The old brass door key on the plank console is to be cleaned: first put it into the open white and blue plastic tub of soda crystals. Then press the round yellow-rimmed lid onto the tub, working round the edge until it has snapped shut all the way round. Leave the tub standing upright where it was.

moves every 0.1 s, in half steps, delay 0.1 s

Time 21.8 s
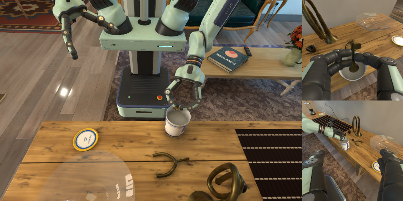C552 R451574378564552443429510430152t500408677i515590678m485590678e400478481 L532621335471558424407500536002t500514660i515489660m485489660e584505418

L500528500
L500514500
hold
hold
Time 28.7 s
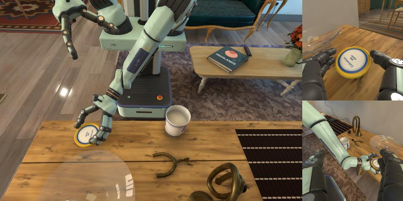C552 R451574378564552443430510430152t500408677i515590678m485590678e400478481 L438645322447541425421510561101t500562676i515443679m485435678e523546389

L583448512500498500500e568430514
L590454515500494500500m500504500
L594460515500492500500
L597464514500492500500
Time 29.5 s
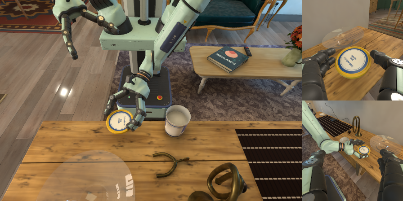C552 R451574378564552443430510430152t500408677i515590678m485590678e400478481 L473627327454541421417510554103t500563676i515441678m485435678e552523396

L602484517500486500500t500492500i500503500m500507500e554460532
L602488517500486500500t500491500i500504500m500509500e554466532
L602490517500486500500t500493500m500509501
L602492517500486500500t500495500i500501500m500508501
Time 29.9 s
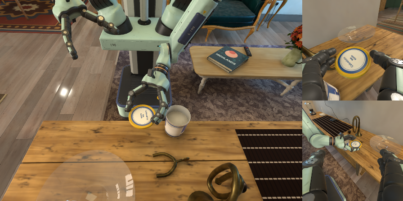C552 R451574378564552443430510430152t500408677i515590678m485590678e400478481 L498622331462541417411510545100t500562677i515444678m485435678e564516401

L602494517500484500500t500496500i500498500m500507501
L599498515500484500500t500497500m500506500
L593504515500484500500t500498500i500497500
L576510513500486500500t500498500m500505500
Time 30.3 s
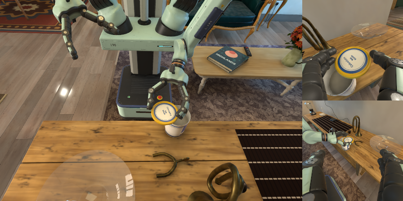C552 R451574378564552443430510430152t500408677i515590678m485590678e400478481 L520620335472541413407510535100t500562677i515443678m485435678e576513407

L553516509500490500500t500498500i500498500
L531516505t500498500
L513510501
hold
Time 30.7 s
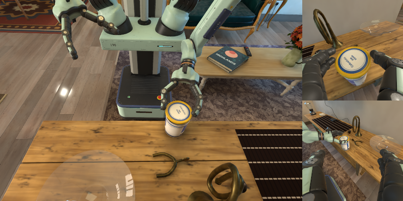C552 R451574378564552443429510430152t500408677i515590678m485590678e400478481 L533622337478541412405510528102t500563676i515441678m485435678e582514409

Lt500496501i500501500m500505501
Lm500506501
L498508499t500495500
L498518499t500494500i500502500m500507500
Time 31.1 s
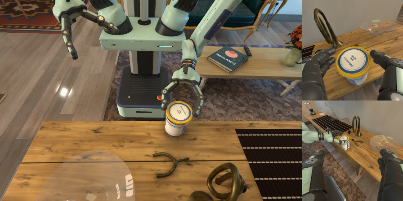C552 R451574378564552443429510430152t500408677i515590678m485590678e400478481 L533622337478541412405510528102t500563677i515442678m485435678e582514409

L499522497t500493500m500508500
L498522499i500502500e492510489
L500520500t500495500i500501500m500507501
L500516500t500496500i500499500m500506501
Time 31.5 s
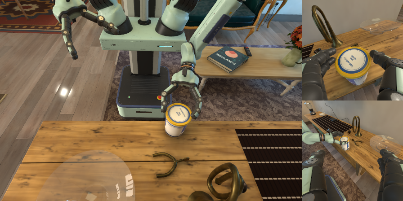C552 R451574378564552443429510430152t500408677i515590678m485590678e400478481 L533626336478541412405510528100t500562677i515443678m485435678e581517406

L502512501t500497500
Lt500498500i500498500m500505500
L500506500
hold
Lt500497500
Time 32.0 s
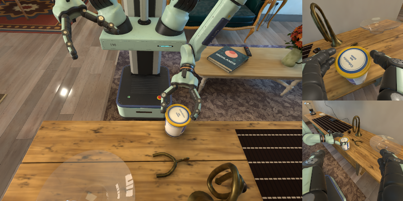C552 R451574378564552443429510430152t500408677i515590678m485590678e400478481 L532628336478541411405510528102t500563677i515442678m485435678e581519405

Lt500498500m500503500
Lt500501500m500500501
Lm500499500
Lt500501500i500499500
Lt500501500i500498500m500499500
Lt500502500m500499500
Lt500505500i500494500m500495500
Lt500506500i500491500
Lm500498500
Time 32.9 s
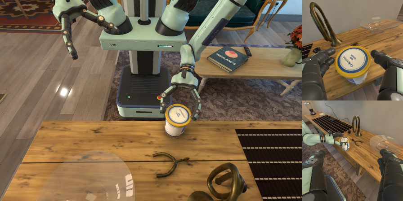C552 R451574378564552443429510430152t500408677i515590678m485590678e400478481 L533628336478541412405510528108t500566677i515439678m485432678e581519405

Lt500502500m500501500
Lm500502500
hold
L500496500
L500486500498498499500
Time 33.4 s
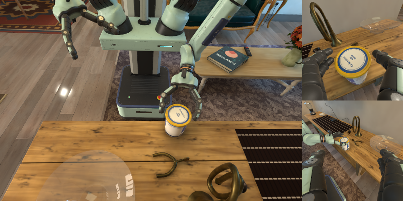C552 R451574378564552443429510430152t500408677i515590678m485590678e400478481 L533628336478541412405510528116t500570677i515432678m485430678e581519405

L501478503
L501476503
L502482501
L500492500
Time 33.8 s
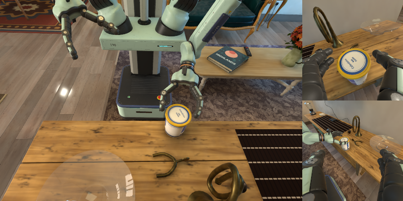C552 R451574378564552443429510430152t500408677i515590678m485590678e400478481 L533624337479541411404510527116t500570677i515432678m485431678e581515407

hold
hold
hold
L498502499503488499500t500496500i500502500m500505501
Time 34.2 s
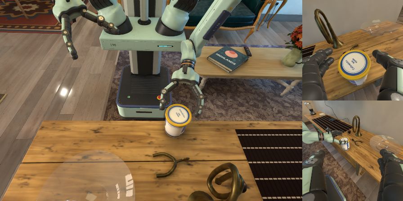C552 R451574378564552443429510430152t500408677i515590678m485590678e400478481 L533623337479541411404510527116t500570677i515432678m485431678e581514408

L496502498505476498500t500493500i500506500m500508501
L494500499506472496500t500490500i500509500m500511500
L496502500506470496500t500491500i500511500m500511500
L498502499507470499500t500493500i500511500m500511500
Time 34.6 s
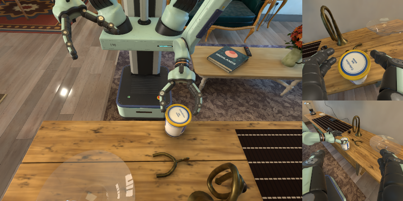C552 R451574378564552443429510430152t500408677i515590678m485590678e400478481 L533622336494544410401511512100t500562677i515439678m485440678e575513407

L496502498507472499500t500495500i500511500m500511500
L496500498507472499500t500495500i500510499m500505500
L496502498509470500500t500494500i500505500m500505500
L496502498509470500500t500493500i500504499m500504499
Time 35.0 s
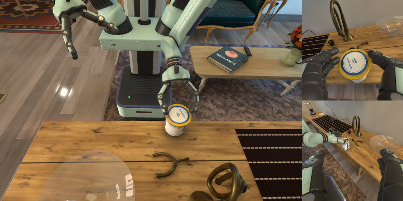C552 R451574378564552443429510430152t500408677i515590678m485590678e400478481 L533622336510548413401511495083t500556677i515450678m485450678e565511405

L496502498507470499500t500496500
L496502498507472499500t500496499
L496500498508472502500t500496500i500504500m500503500
L496500498508470502500t500499500i500500499m500501500
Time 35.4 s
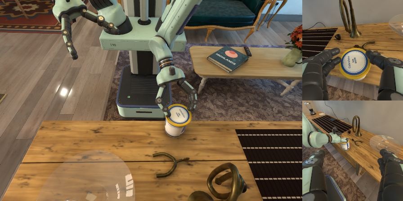C552 R451574378564552443429510430152t500408677i515590678m485590678e400478481 L532623336530553421405512472072t500549676i515454677m485454677e555510405

L496504498508474502500t500499500
L496520498504484500500t500500499i500499500
L501532498i500499500
L500534500500498500500
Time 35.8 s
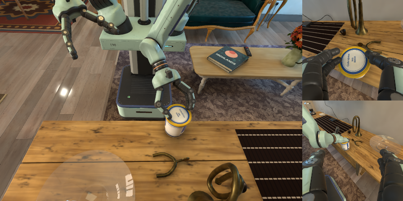C552 R451574378564552443429510430152t500408677i515590678m485590678e400478481 L532625336541557428410513459070t500547676i515454677m485455677e548511404

L502536501
L504536502m500501500
R502504496 L507534503t500504501m500503500
L507520503
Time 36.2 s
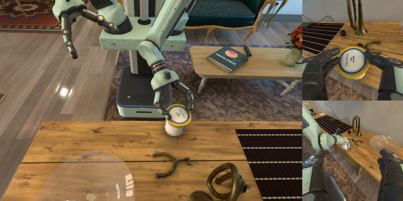C552 R451574378564552443429510430152t500408677i515590678m485590678e400478480 L531625335541555427410513458069t500544675i515454677m485451677e545512402

L507506503t500505501m500504500
L505496503t500505501m500504500
L504486502502502501500t500504501
L503486499500516500500m500500501
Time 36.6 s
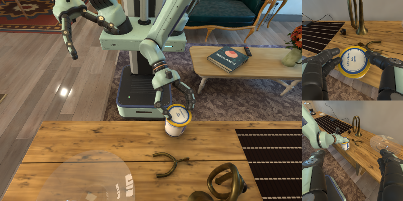C552 R451574378564552443429510430152t500408677i515590678m485590678e400478481 L532624336541557428410512458072t500549676i515454677m485455676e547511404

L504496500500530500500t500499500
L506502501500536500500t500498499m500499500e568486516
L504502502500536500500
L503502504500538500500
